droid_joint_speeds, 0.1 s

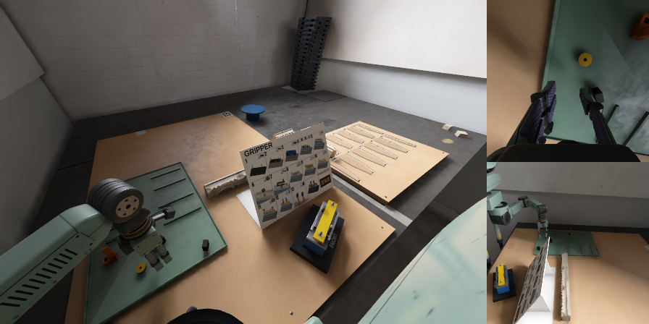R joints -80 92 78 138 79 96 15, 536 56 73, 0 -1 -100, 96 27 0, 42. Torso joints 606. Base. Camera 230 -44 576, 67 -41 -62, -52 -86 0

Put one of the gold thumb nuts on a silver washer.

[-0.29, -0.08, 0.15, -0.23, 0.17, 0.00, 0.49, 0.65, -0.005, 0.000, 0.000, 0.00]
